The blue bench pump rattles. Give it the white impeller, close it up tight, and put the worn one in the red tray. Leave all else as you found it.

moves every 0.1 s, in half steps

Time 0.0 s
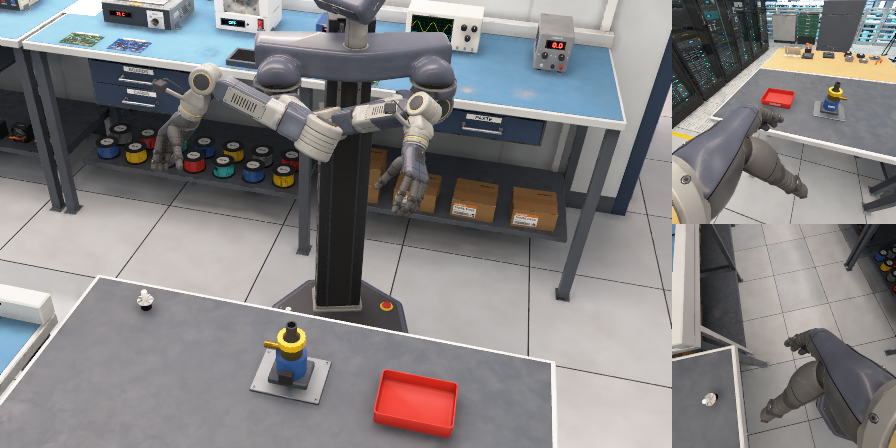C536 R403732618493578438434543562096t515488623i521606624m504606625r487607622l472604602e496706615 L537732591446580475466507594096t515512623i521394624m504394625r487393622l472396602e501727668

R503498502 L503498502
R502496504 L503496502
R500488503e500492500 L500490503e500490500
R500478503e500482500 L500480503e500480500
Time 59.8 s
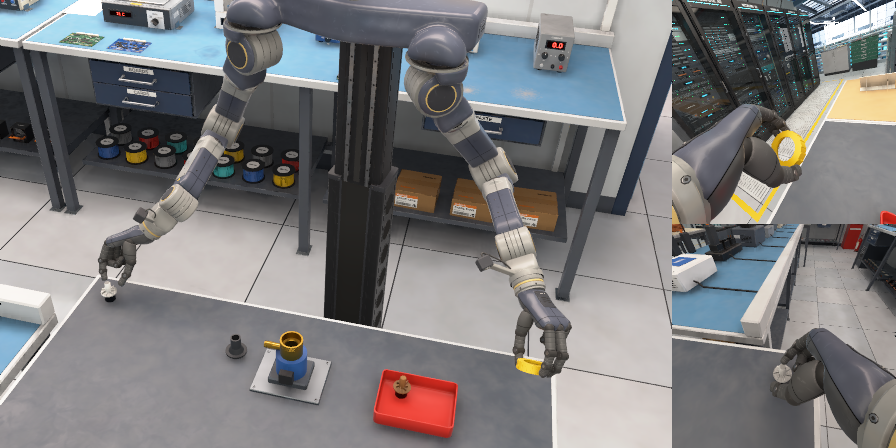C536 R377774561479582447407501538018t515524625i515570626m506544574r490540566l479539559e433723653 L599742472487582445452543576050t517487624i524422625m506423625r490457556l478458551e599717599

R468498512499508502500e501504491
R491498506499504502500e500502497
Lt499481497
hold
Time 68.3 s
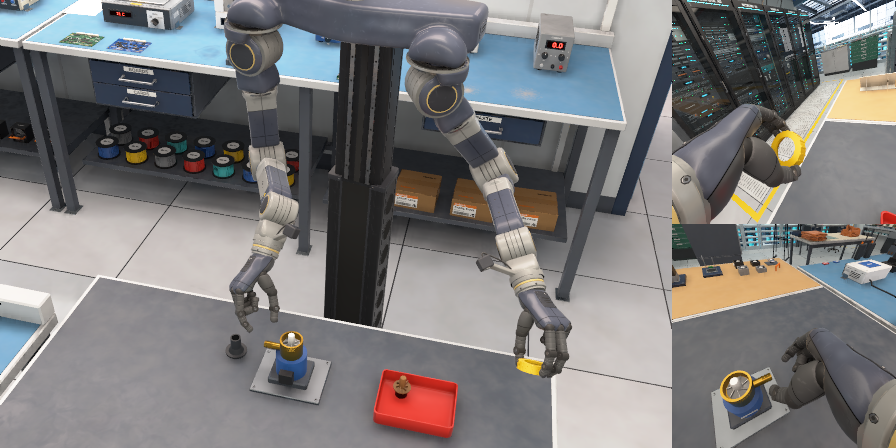C536 R467761514529583453415500447025t515519624i515575625m507543574r490540566l479539559e462732629 L599742472487582445452543576050t516487624i524422625m506422625r490457556l478458551e599717599

R434568539502514501500
R444560534502512501500
R457544526500510500500
R477524516
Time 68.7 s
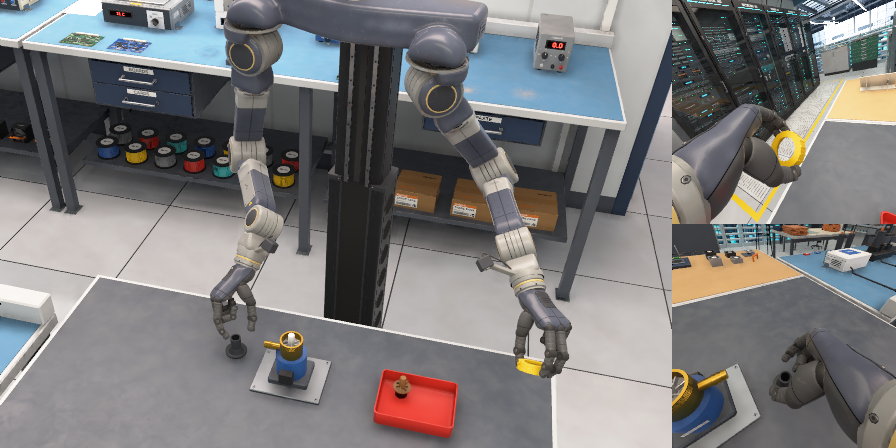C536 R455773521524584451410500456025t515519624i515575625m507543574r490540566l479539560e450731635 L600742472487582445451543576050t516487624i524422625m506422625r490457556l478458551e599717599

hold
R498500503
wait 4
R498498503
hold
hold
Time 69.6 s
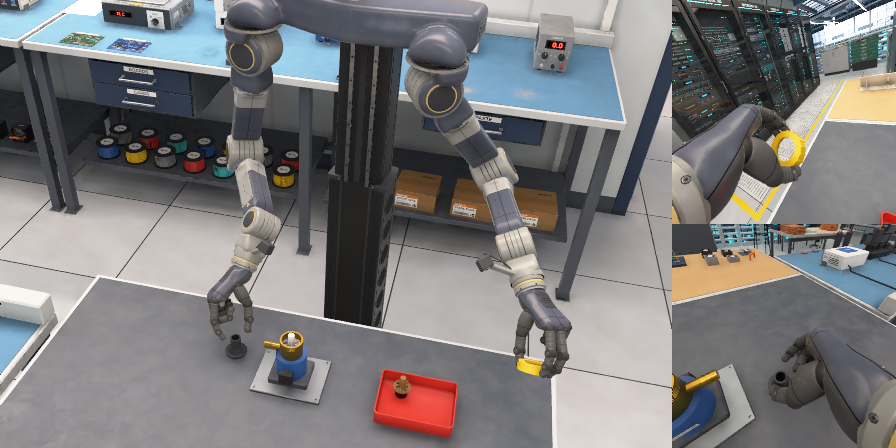C536 R454774521524584451410500456025t515519624i515575625m507543574r490540566l479539560e449731635 L600742472487582445452543576050t516487624i524422625m506422625r490457556l478458551e599717599

hold
R499508504t500505500i500496500
R499518504
R498520503t500505500
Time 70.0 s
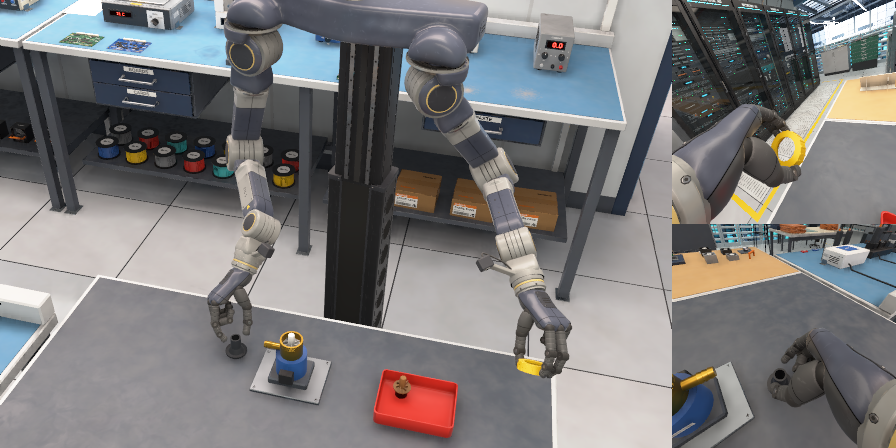C536 R454777521524584451410500456019t515523624i515572625m507543574r490540566l479539560e449731635 L600742472487582445451543576050t516487624i524422625m506422625r490457556l478458551e599717599

R499518504t500504500i500496500
R499520504t500504500
R499518504t500504500i500496500
R500510503t500504500i500496500 Lt502481497
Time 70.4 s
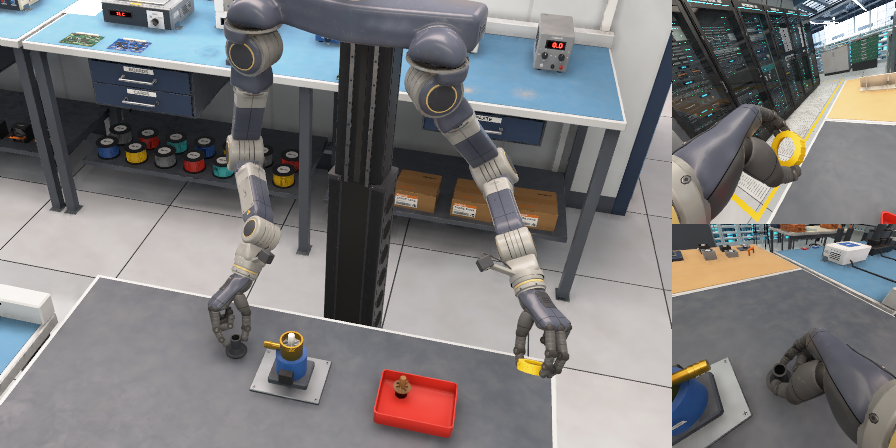C536 R454781522524584451410500456014t515527624i515569625m507543574r490540566l479539560e449731635 L600742472487582445452543576050t516487624i524422625m506422625r490457556l478458551e599717599

Rt500504500
Rt500504500i500496500
Rt500504500i500496500
Rt500501500i499500500
Rt500505499i501496499m500500499r500500499l500500499
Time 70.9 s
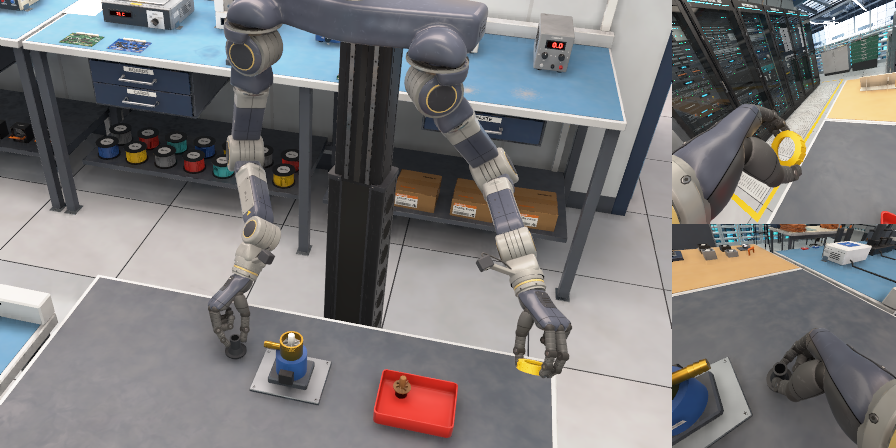C536 R454781522524584451410500456009t515530625i515566625m507543574r490540566l479539560e449731635 L600742472487582445452543576050t517487624i524422625m506422625r490457556l478458551e599717599

Rt500509497i501492498m500500497r500500497l500500497
Rt501511496i502489497l501500497
Rm500500497r500500497
R498496503t501511497i501488497m500500497r500500497l501501498
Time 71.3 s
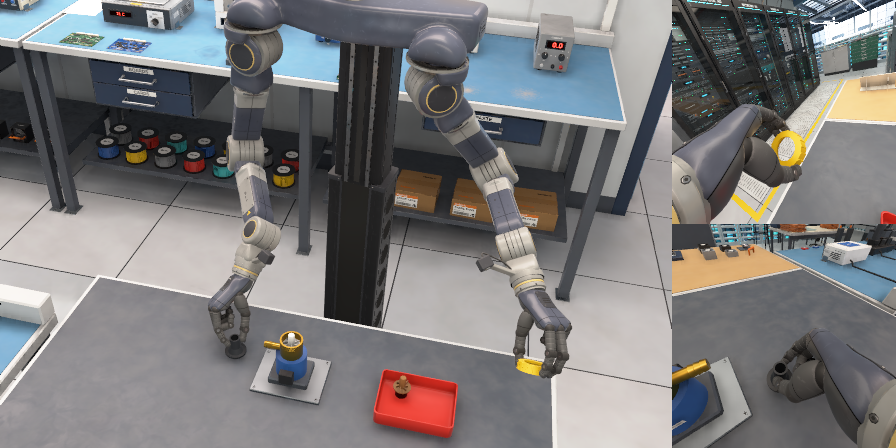C536 R454781522524584451410500456007t515532624i515565625m507543571r490540563l479539557e449731635 L600742472487582445452543576050t517487624i524422625m506422625r490457556l478458551e599717599

R498492503m500500497l501500498
R499488502m500500497r500500497l500500498 Lt500481497
R502480501i502489497m500500497r500500497l500500498
R509456497500496500500
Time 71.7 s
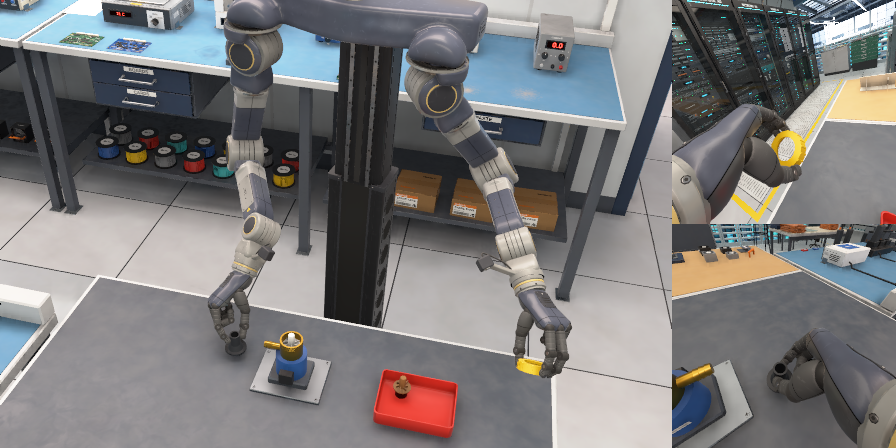C536 R454778521524584451410500456007t515532624i515564625m507543567r490540559l479540554e449731635 L600742472487582445452543576050t516487624i524422625m506422625r490457556l478458551e599717599

R520430492500490500500m500500497r500501497l500501498
R537416482502486501500
R551412472502486501500
R559412468500484500500t502511497m500501498r499501499l500501499
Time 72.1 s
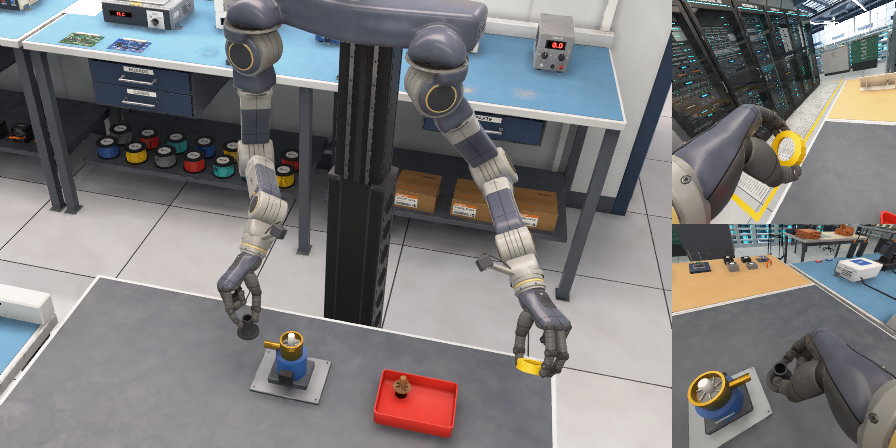C536 R462762517528584454414500448007t515532624i515564625m507543565r490541557l479541552e456732632 L599742472487582445452543576050t516487624i524422625m506422625r490457556l478458551e599717599

R562414467498484499500
R568430465498484499500e585492455
R572448463500486500500m500501499r500502499e584486453
R571472464500488500500e563484461
